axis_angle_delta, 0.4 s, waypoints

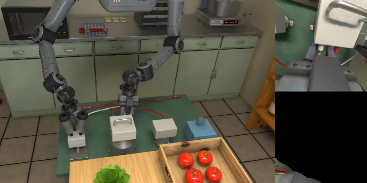R 436 -324 95, 26 13 -96, 0 -99 -14, 36. L 435 -72 164, 26 -14 -96, 0 -99 14, 36. Base. Camera 1336 -236 966, -80 19 -57, 20 98 5

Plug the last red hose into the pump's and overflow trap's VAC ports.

right position: -7.5 0.7 4.3; rotation: -0.07 0.09 -0.99 5.6
left position: -8.1 4.5 3.8; rotation: 0.08 0.06 1.00 6.4
base: 0.0 0.0 0.0
